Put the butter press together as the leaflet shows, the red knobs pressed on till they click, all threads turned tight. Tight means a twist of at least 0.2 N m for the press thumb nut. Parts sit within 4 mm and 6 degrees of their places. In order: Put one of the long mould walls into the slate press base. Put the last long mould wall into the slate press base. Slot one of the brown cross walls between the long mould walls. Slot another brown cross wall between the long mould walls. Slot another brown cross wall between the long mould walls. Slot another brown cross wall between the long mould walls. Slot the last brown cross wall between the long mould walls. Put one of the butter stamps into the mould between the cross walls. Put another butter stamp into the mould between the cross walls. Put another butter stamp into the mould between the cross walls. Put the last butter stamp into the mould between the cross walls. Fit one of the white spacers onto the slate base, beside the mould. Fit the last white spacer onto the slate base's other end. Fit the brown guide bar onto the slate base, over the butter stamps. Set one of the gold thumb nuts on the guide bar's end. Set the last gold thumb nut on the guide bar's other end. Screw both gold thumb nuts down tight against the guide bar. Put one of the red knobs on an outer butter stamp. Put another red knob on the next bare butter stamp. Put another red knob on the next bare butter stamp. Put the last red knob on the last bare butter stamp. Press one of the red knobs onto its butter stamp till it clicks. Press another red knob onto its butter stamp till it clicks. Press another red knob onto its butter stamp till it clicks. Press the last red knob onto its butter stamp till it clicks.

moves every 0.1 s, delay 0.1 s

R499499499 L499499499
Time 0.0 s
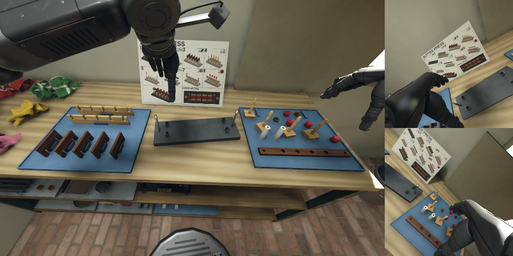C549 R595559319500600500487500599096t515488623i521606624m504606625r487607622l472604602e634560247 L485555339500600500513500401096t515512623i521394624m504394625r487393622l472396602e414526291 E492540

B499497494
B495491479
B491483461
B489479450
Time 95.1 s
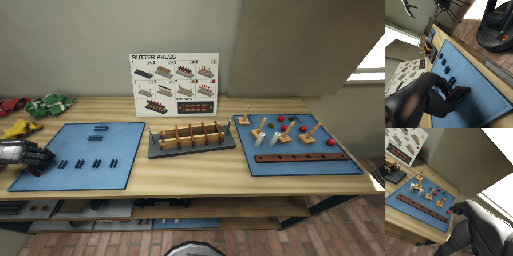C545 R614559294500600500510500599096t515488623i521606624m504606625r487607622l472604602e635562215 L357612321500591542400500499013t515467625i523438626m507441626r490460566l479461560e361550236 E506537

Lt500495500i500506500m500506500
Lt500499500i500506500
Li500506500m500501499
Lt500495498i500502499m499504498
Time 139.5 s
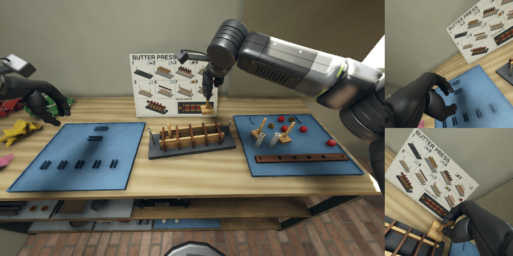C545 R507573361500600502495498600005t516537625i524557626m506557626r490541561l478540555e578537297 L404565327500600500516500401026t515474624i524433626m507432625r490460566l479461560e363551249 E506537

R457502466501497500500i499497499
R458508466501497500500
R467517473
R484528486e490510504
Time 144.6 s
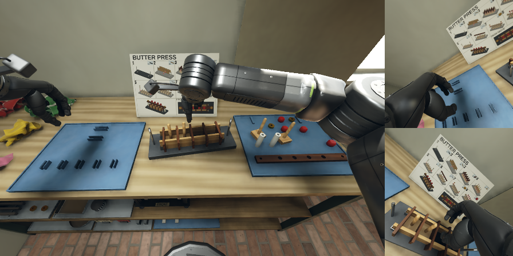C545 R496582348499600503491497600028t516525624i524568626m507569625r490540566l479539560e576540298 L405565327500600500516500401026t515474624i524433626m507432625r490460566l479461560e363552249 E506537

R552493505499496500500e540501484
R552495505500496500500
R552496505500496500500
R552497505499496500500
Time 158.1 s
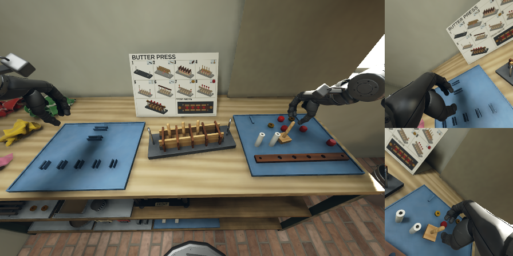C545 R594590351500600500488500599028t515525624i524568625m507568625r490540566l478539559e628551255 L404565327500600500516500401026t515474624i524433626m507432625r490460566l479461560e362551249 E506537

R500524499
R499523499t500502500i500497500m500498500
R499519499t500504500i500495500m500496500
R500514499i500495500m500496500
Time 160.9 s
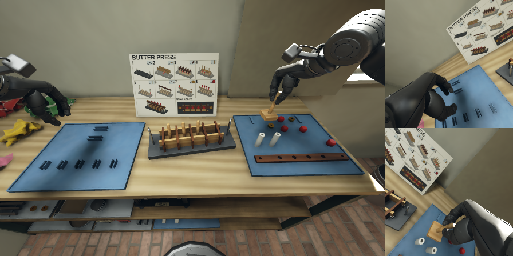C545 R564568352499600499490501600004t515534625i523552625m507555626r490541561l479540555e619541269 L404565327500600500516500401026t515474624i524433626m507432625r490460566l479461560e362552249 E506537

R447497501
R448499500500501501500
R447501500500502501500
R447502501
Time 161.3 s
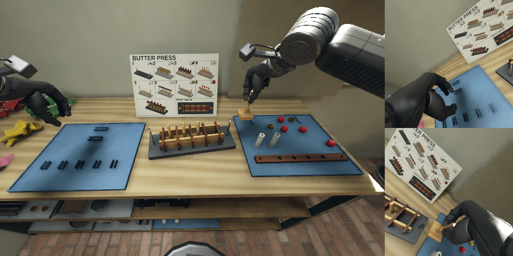C545 R539568353499600499493501600004t515534625i523552625m507555626r490541561l479540555e605536282 L404566327500600500516500401026t515474624i524433626m507432625r490460566l479461560e362552249 E506537

R448504501500502500500e464494524
R452511500e466497521
R459520499e472503517
R473528499500500501500e482510512
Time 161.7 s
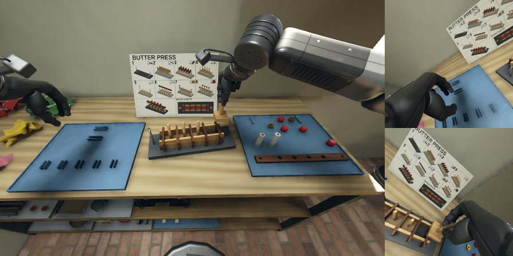C545 R522572353499600498495502600004t515534625i523552625m507555626r490541561l479540555e594535289 L404565327500600500516500401026t515474624i524433626m507432625r490460566l479461560e363551248 E506537

R488533499
R498528499
R502516499
R501504499
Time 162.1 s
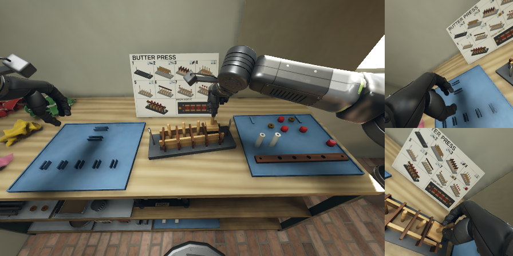C545 R516584353498600498495502600004t515534625i523552625m507555626r490541561l479540555e589540293 L405565327500600500516500401026t515474624i524433626m507432625r490460566l479461560e363551249 E506537

hold
hold
hold
hold
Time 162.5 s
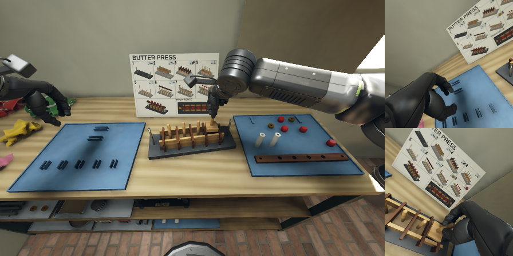C545 R516584353498600498495502600004t515534625i523552625m507555626r490541561l479540555e590541293 L404565327500600500516500401026t515474624i524433626m507432625r490460566l479461560e363551249 E506537

hold
hold
hold
R502499499t499505499i500499500r500500499
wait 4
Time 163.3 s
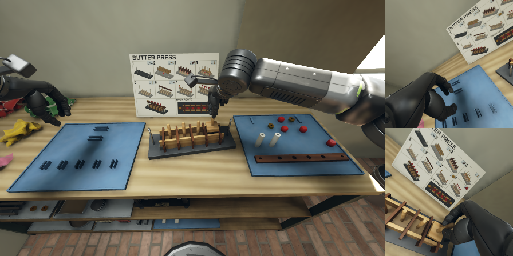C545 R517584353498600498495502600004t515534625i524552625m507555626r490541560l479540555e590541293 L404565327500600500516500401026t515474624i524433626m507432625r490460566l479461560e363552249 E506537

hold
hold
R501500499499498500500
R501502499498496501500
R501504499
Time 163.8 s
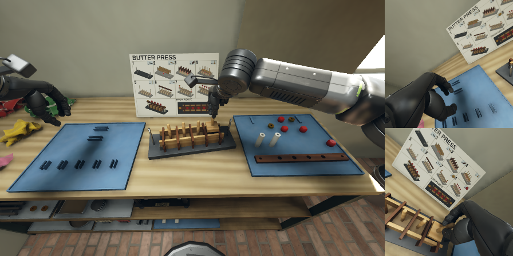C545 R516585353498600497493503600004t515534625i524552625m507555626r490541560l479540555e590541293 L404565327500600500516500401026t515474624i524433626m507432625r490460566l479461560e363552249 E506537

R501505499
R501506499
R501506499
R501504499
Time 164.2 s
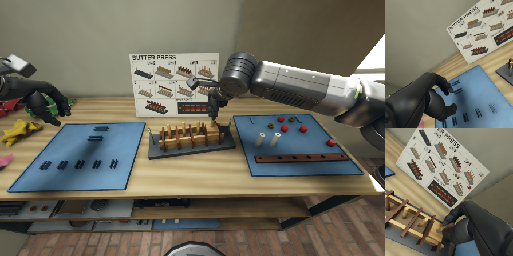C545 R516587353498600496491504600004t515534625i524552625m507555626r490541560l479540555e591543293 L404565327500600500516500401026t515474624i524433626m507432625r490460566l479461560e363552249 E506537

R501503499
hold
hold
hold
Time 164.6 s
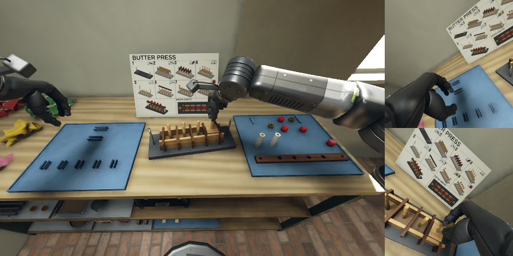C545 R517589353498600496491503600004t515534625i524552625m507555626r490541560l479540555e591544293 L404565327500600500516500401026t515474624i524433626m507432625r490460566l479461560e363551249 E506537

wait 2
R501507498
R501515498
R501521499
R501519500e500507501
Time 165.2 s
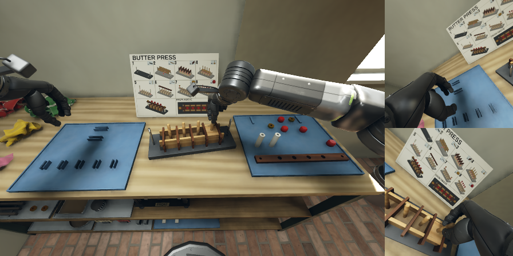C545 R517592353498600496491504600004t515534625i524552625m507555626r490541560l479540555e591545293 L404565327500600500516500401026t515474624i524433626m507432625r490460566l479461560e363552249 E506537

R500513499
R500506499t500504499m500497499
R500502499t500501500i500499500m500499500
R501501499t500499500i500501500m500501500
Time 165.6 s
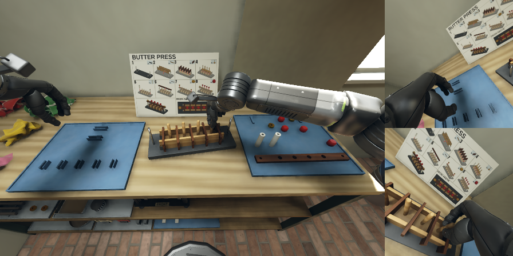C546 R516598353498600496491503600004t515534625i524552625m507555626r490541560l479540555e591547293 L404565327500600500516500401026t515474624i524433626m507432625r490460566l479461560e363551248 E506537

Rt500499500i500502500m500501500
R502500499t500498500i500503500m500502500
Rt500498500i500503500m500503500
Rt500495500i500507500m500507500r500500501l500500501
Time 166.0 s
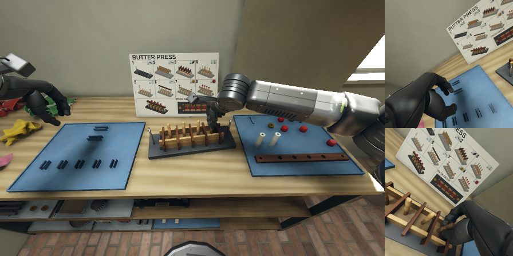C545 R517598353498600496491503600009t515532625i524554625m507557626r490541560l479540555e591548293 L404565327500600500516500401026t515474624i524433626m507432625r490460566l479461560e363551249 E506537

Rt500491499i500514500m500511499r500500502l500500502
Rl500499503
Rt500497500r500500502
Rr500500502l500500502
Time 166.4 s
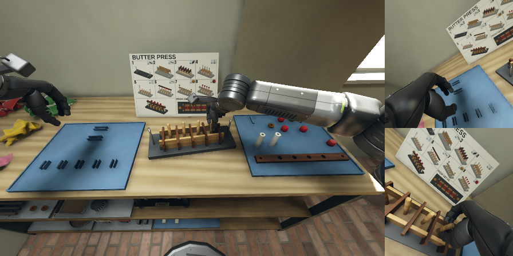C545 R517598353498600496491503600029t515524624i524567625m507568625r490541562l478539557e591548293 L404565327500600500516500401026t515474624i524433626m507432625r490460566l479461560e363551249 E506537

R500491499t500502500
R500481499r500500502l501500501
R501473499
R502472499t500499500i500501500m500501500r500500502
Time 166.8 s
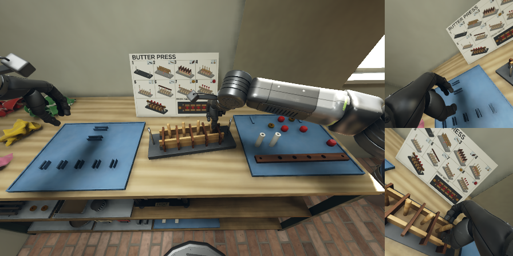C546 R516594353498600496491503600028t515525624i524568625m507568625r490541565l479539559e591545293 L404565327500600500516500401026t515474624i524433626m507432625r490460566l479461560e363551248 E506537

R513473496t500496500i500504500m500504500
R529474493
R545480490501500499500e532491479
R551490489e537496474
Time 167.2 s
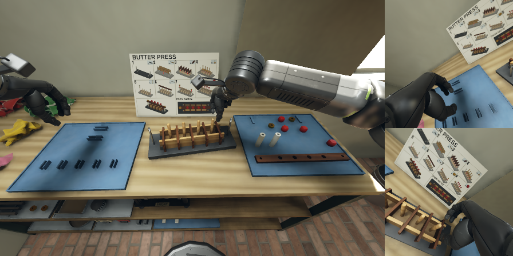C546 R522584352498600497491503600034t515522624i524571625m507572625r490541566l479539559e595542290 L404565327500600500516500401026t515474624i524433626m507432625r490460566l479461560e363551248 E506537

R554496488501499499500e539502470
R553500488501499499500e537507469
R554502488501500499500e536508466
R553505489501500499500e532509466
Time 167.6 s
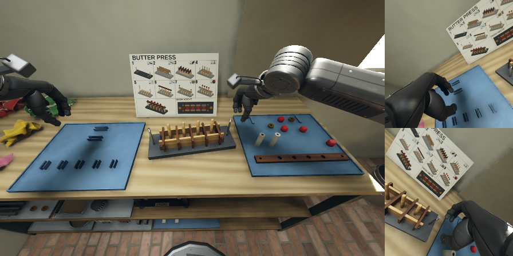C545 R545582347499600499490501600036t515521624i524572626m507572625r490541566l479539559e614543275 L404565327500600500516500401026t515474624i524433626m507432625r490460566l479461560e362552249 E506537

R549513490e528511467
R541524491501500500500e523513470
R527532493
R512533497
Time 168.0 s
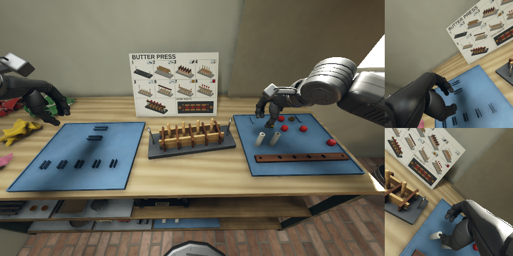C545 R563589343500600500491500600036t515521624i524572626m507572625r490541566l479539559e623548263 L404565327500600500516500401026t515474624i524433626m507432625r490460566l479461560e362551249 E506537

R502526499
R500514499
hold
hold
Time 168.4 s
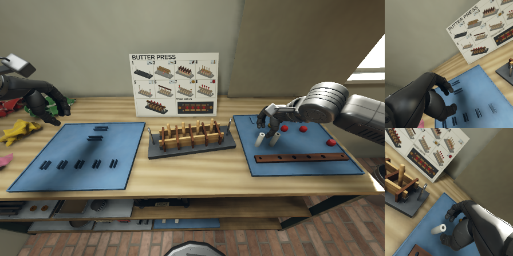C545 R565599343500600500490500600036t515521624i524572626m507572625r490541566l479539559e624551262 L404565327500600500516500401026t515474624i524433626m507432625r490460566l479461560e362551249 E506537

hold
hold
R500499500
hold
hold
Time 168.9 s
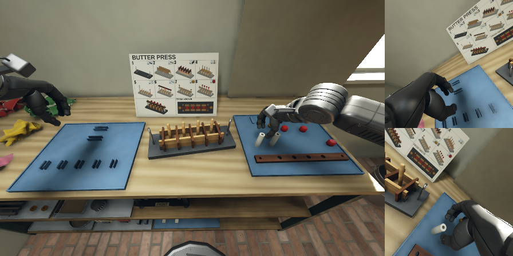C545 R565599343500600500491500600036t515521624i524572626m507572625r490541566l479539559e624551263 L404565327500600500516500401026t515474624i524433626m507432625r490460566l479461560e362552249 E506537

hold
R500514499
R499527499t500504500i500497500m500497500
R500527499t500506500i500495500m500495500
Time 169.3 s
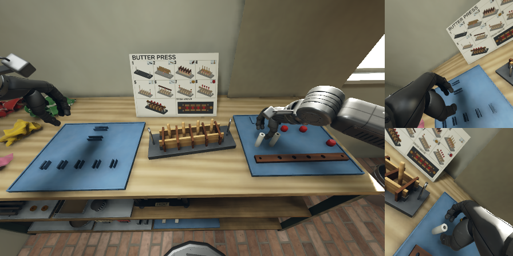C545 R565602343500600500491500600036t515522624i524572626m507572625r490541566l479539559e624552263 L404565327500600500516500401026t515474624i524433626m507432625r490460566l479461560e362551249 E506537

R500516500500500499500i500495500
Rt500505500i500494500m500495500
R500502499500500500500t500504500i500494500m500495500
Rt500504500i500494500m500495500
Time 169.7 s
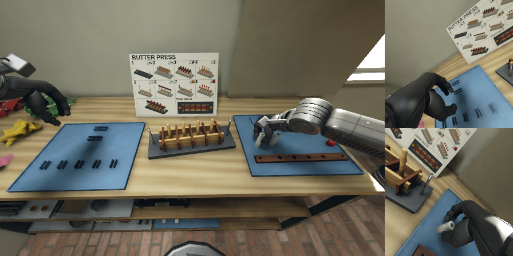C545 R564609343501600500491500600023t515528624i524565626m507566625r490541566l479539559e623555263 L404565327500600500516500401026t515474624i524433626m507432625r490460566l479461560e362551249 E506537

Rt500504500i500494500m500495500
Rt500504500i500494500m500495500
Rt501500500i500494500m500495500
Rt500503499i499498499m500499499
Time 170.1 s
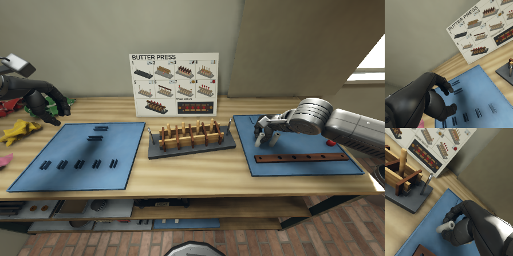C545 R564609343500600500491500600014t515531625i524559626m507561626r490541566l479539559e623555263 L404565327500600500516500401026t515474624i524433626m507432625r490460566l479461560e362552249 E506537

Rt501506498m499499499r500500498l500500498
Rt500509498i499498499m499498499r500500497
Rl500500497
Rt500506499i500496499m500497499r499500497
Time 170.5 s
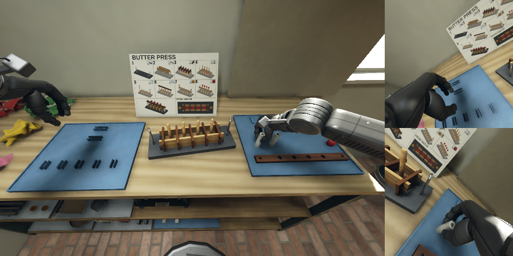C545 R564609343500600500491500600013t515532624i524559626m506561626r491541564l479539557e623555263 L404565327500600500516500401026t515474624i524433626m507432625r490460566l479461560e362552249 E506537

R500493499
R500484499
R499470499r500501499l500501499e500486500
R497456499e498479502
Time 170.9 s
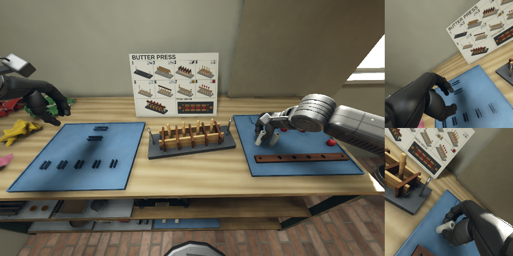C545 R564603343500600500491500600013t515532625i524558626m506561626r490541562l479539556e623553263 L404565327500600500516500401026t515474624i524433626m507432625r490460566l479461560e362551249 E506537

R490447499
R481447499
R471454499
R461459500500499500500
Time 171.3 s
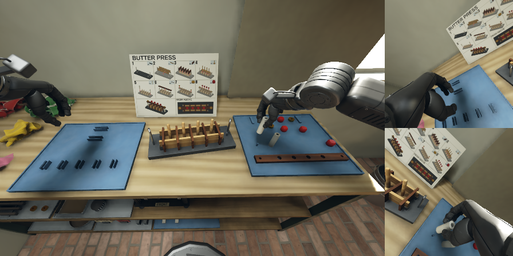C545 R557583344500600500491500600013t515532625i524558626m506561626r490541561l478540555e620545268 L404565327500600500516500401026t515474624i524433626m507432625r490460566l479461560e362552249 E506537

R454468499500497500500e474479527
R450476499500494500500e473481526
R448483499500493500500
R445488499500493500500
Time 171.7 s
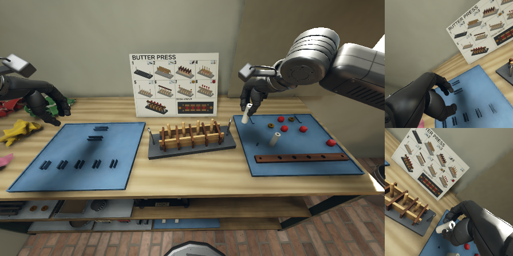C545 R537572343501600500484500599013t515532625i524558626m506561626r490541561l478540555e609537279 L404565327500600500516500401026t515474624i524433626m507432625r490460566l479461560e362551249 E506537

R445492499500494500500
R445495499500495500500e462489524
R445496498501495501500
R445496498501495501500
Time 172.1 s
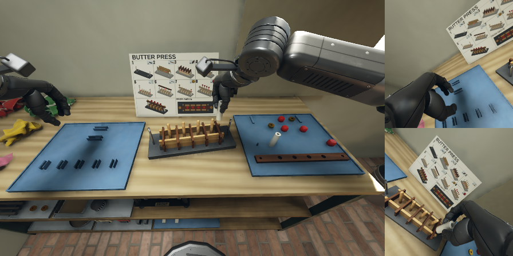C546 R514570343501600500476501597013t515532625i524558626m506561626r490541561l478540555e593533289 L404565327500600500516500401026t515474624i524433626m507432625r490460566l479461560e363551249 E506537

R446496498500495500500
R445496499500496500500
R445496499501495500500e451494514
R445497499501495501500e453494510
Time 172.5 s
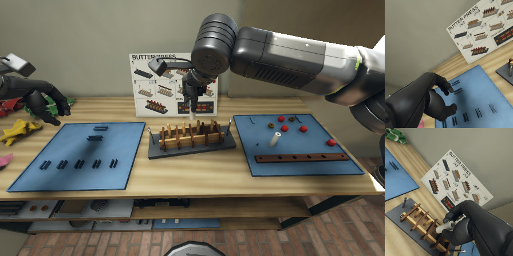C546 R491569343501600499470501595013t515532625i524558626m506561626r490541561l478540555e574531296 L404565327500600500516500401026t515474624i524433626m507432625r490460566l479461560e363551249 E506537

R446498499501494501500
R445498498500493501500
R445501498500494500500
R446505499
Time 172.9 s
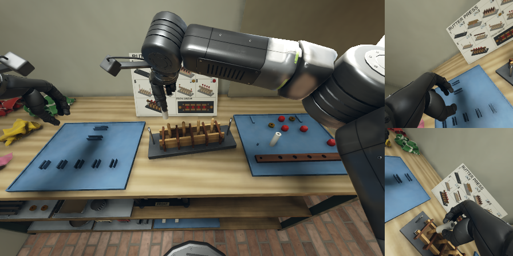C546 R468569343501600499461501592013t515532625i524558626m506561626r490541561l478540555e554530299 L405565327500600500516500401026t515474624i524433626m507432625r490460566l479461560e363551249 E506537

R457514499e458506498
R477525499501499501500e479509500
R495526499e495513503
R502516499e501509502
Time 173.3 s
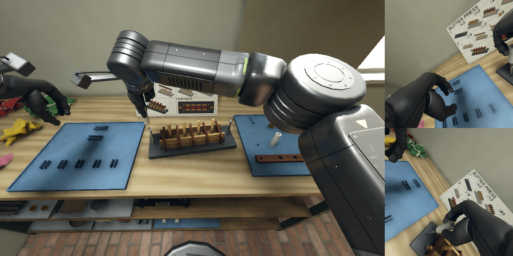C546 R457577343501600500460501592013t515532625i524558626m506561626r490541561l478540555e544534299 L405565327500600500516500401026t515474624i524433626m507432625r490460566l479461560e363551249 E506537

R502504499e498504501
hold
hold
R501499499
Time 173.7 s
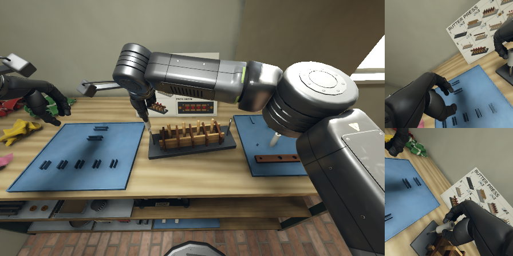C545 R457579343501600500460500592013t515532625i524558626m506561626r490541561l478540555e544535300 L405565327500600500516500401026t515474624i524433626m507432625r490460566l479461560e363551249 E506537

hold
hold
hold
R501500498501500499500
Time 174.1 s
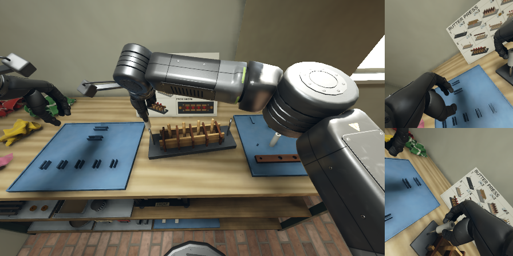C545 R457579343501600500460500592013t515532625i524558626m506561626r490541561l478540555e544536299 L405565327500600500516500401026t515474624i524433626m507432625r490460566l479461560e363551249 E506537

R501501498502500499500
R501503498
R501504499
R501505498
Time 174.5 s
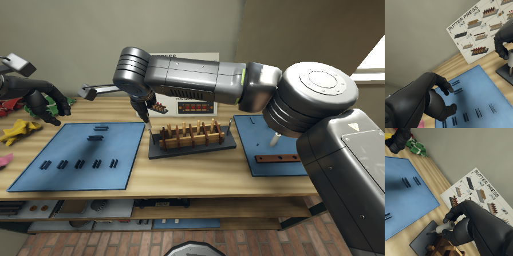C545 R457581343502600502460499592013t515532625i524558626m506561626r490541561l478540555e544536300 L405565327500600500516500401026t515474624i524433626m507432625r490460566l479461560e363551249 E506537

R501505498
R501504499
R501502499
R501500499
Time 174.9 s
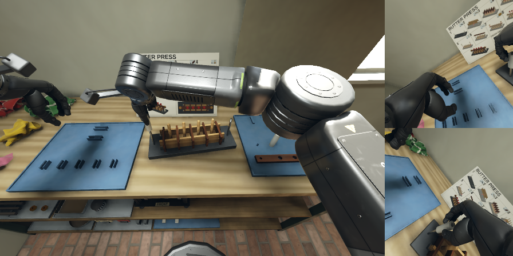C545 R457583343501600501460499592013t515532625i524558626m506561626r490541561l478540555e544537300 L405565327500600500516500401026t515474624i524433626m507432625r490460566l479461560e363551249 E506537

hold
hold
R501499499
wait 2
R501512499
R501526499
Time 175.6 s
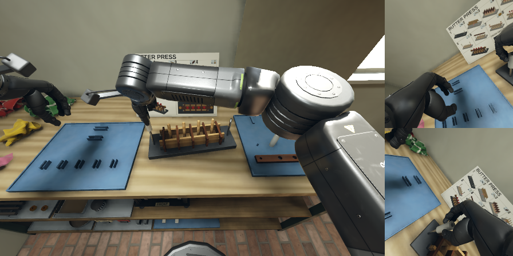C545 R457585343501600502460499592013t515532625i524558626m506561626r490541561l478540555e544538300 L405565327500600500516500401026t515474624i524433626m507432625r490460566l479461560e363551249 E506537

R501534499
R501532499
R501533498e497526503
R501532499e498527502
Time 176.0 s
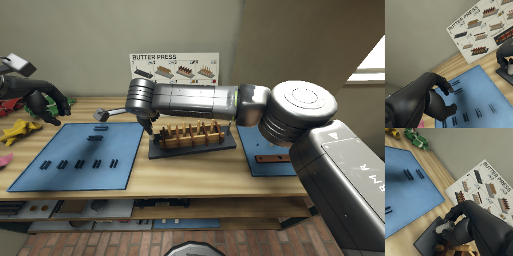C545 R457599343502600501460499592013t515532625i524558626m506561626r490541561l478540555e544547301 L405565327500600500516500401026t515474624i524433626m507432625r490460566l479461560e363551249 E506537

R501521499e497520501
R501509499t499504499i499498500e497512500
Rt500501500i500499500m500499500e498507500
R501500499t500499500i500501500m500501500
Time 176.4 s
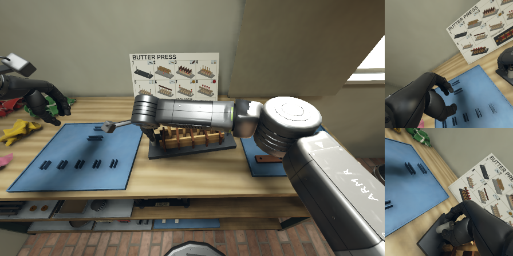C545 R457605343502600501460499592013t515532625i524558626m506561626r490541561l478540555e544552302 L405565327500600500516500401026t515474624i524433626m507432625r490460566l479461560e363552249 E506537

R501500499t500499500m500502500
R501500499t500498500i500502500m500502500
Rt500498500i500503500m500503500
Rt500495500i500508500m500505500r500500501l500500501
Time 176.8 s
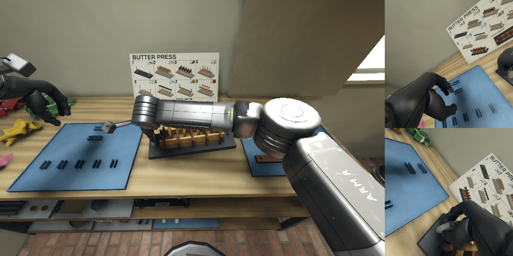C546 R457605343501600501460499592018t514529625i524560626m506563626r490541561l478540555e544553302 L405565327500600500516500401026t515474624i524433626m507432625r490460566l479461560e363551249 E506537

Rt500491500i500512500m500510500r500500502l500500502
Rt500493500m500508500r500499503l501499503
Rr500499503l501499503
Rr500500502
